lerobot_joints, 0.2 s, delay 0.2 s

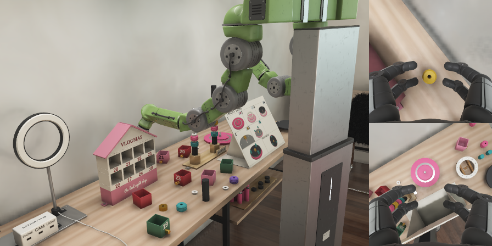R joints 3 -13 82 60 122 141 -137, 558 -239 312, 33 -7 -94, -23 -97 0, 52, tips 18 -34 133, 18 34 133, -18 33 133, -18 -34 133. L joints 12 16 25 51 130 90 -59, 611 415 65, 19 44 -88, 92 -39 0, 48, tips 18 32 132, 18 -32 132, -18 -32 131, -18 33 132. Torso joints 749. Base. Camera -707 1031 674, 77 -56 -29, -60 -80 -4
{"right_j1.pos": 3.4, "right_j2.pos": -12.7, "right_j3.pos": 81.9, "right_j4.pos": 60.0, "right_j5.pos": 122.1, "right_j6.pos": 140.9, "right_j7.pos": -136.6, "right_grip.pos": 41, "right_thumb_x.pos": 18.4, "right_thumb_y.pos": -34.3, "right_thumb_z.pos": 133.4, "right_index_x.pos": 18.4, "right_index_y.pos": 33.6, "right_index_z.pos": 133.3, "right_middle_x.pos": -18.4, "right_middle_y.pos": 33.3, "right_middle_z.pos": 132.9, "right_ring_x.pos": -18.4, "right_ring_y.pos": -33.8, "right_ring_z.pos": 133.4, "left_j1.pos": 12.4, "left_j2.pos": 16.5, "left_j3.pos": 24.6, "left_j4.pos": 51.1, "left_j5.pos": 129.6, "left_j6.pos": 89.9, "left_j7.pos": -59.5, "left_grip.pos": 38, "left_thumb_x.pos": 18.4, "left_thumb_y.pos": 32.1, "left_thumb_z.pos": 131.7, "left_index_x.pos": 18.4, "left_index_y.pos": -32.2, "left_index_z.pos": 131.5, "left_middle_x.pos": -18.4, "left_middle_y.pos": -31.9, "left_middle_z.pos": 131.3, "left_ring_x.pos": -18.4, "left_ring_y.pos": 32.6, "left_ring_z.pos": 131.5, "t1.pos": 749.5, "forward.pos": 0.0, "left.pos": 0.0, "turn_left.pos": 0.0}

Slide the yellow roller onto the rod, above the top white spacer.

{"right_j1.pos": 3.4, "right_j2.pos": -12.7, "right_j3.pos": 81.8, "right_j4.pos": 59.9, "right_j5.pos": 122.1, "right_j6.pos": 140.8, "right_j7.pos": -136.5, "right_grip.pos": 41, "right_thumb_x.pos": 18.4, "right_thumb_y.pos": -34.3, "right_thumb_z.pos": 133.4, "right_index_x.pos": 18.4, "right_index_y.pos": 33.9, "right_index_z.pos": 133.4, "right_middle_x.pos": -18.4, "right_middle_y.pos": 33.6, "right_middle_z.pos": 133.0, "right_ring_x.pos": -18.4, "right_ring_y.pos": -33.5, "right_ring_z.pos": 132.8, "left_j1.pos": 12.8, "left_j2.pos": 18.6, "left_j3.pos": 21.0, "left_j4.pos": 48.4, "left_j5.pos": 131.1, "left_j6.pos": 84.9, "left_j7.pos": -56.1, "left_grip.pos": 38, "left_thumb_x.pos": 18.4, "left_thumb_y.pos": 31.3, "left_thumb_z.pos": 131.2, "left_index_x.pos": 18.4, "left_index_y.pos": -32.5, "left_index_z.pos": 131.6, "left_middle_x.pos": -18.4, "left_middle_y.pos": -32.2, "left_middle_z.pos": 131.4, "left_ring_x.pos": -18.4, "left_ring_y.pos": 32.5, "left_ring_z.pos": 131.0, "t1.pos": 749.4, "forward.pos": 0.0, "left.pos": 0.0, "turn_left.pos": 0.0}
